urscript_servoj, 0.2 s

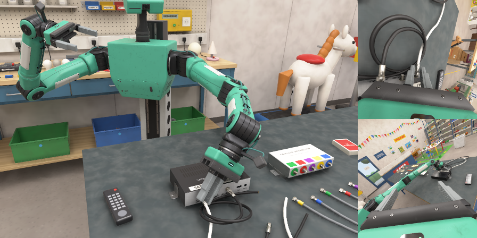R joints 74 26 -32 101 -73 66 2, 564 -12 378, 4 98 -19, 95 -10 -31, 110. L joints 80 42 -67 39 101 -62 30, 863 483 39, 56 -36 -74, 45 -62 64, 15. Torso joints 507. Camera 1405 549 492, -89 -23 -40, -25 97 1
servoj([1.2914, 0.4505, -0.5600, 1.7603, -1.2707, 1.1562, 0.0283]) # right
rq_move(0) # right
servoj([1.4050, 0.7365, -1.1740, 0.6832, 1.7547, -1.0847, 0.5169]) # left
rq_move(219) # left
set_torso([0.507])

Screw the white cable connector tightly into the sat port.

servoj([1.2909, 0.4513, -0.5592, 1.7607, -1.2700, 1.1564, 0.0281]) # right
servoj([1.4654, 0.7055, -1.2732, 0.6925, 1.6189, -1.1287, 0.6033]) # left
